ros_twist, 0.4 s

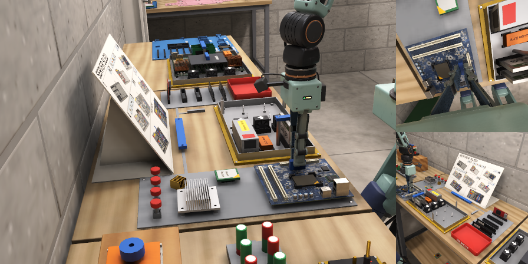R 353 70 47, 0 0 -100, 0 -100 0, 11. Base. Camera 643 953 511, -7 -91 -40, -99 10 -6

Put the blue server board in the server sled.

twist: {linear: {x: 0.002, y: -0.028, z: 0.073}, angular: {x: 0.00, y: 0.00, z: 0.00}}
gripper: {position: 0.000}
cmd_vel: {linear: {x: 0.000, y: 0.000}, angular: {z: 0.000}}
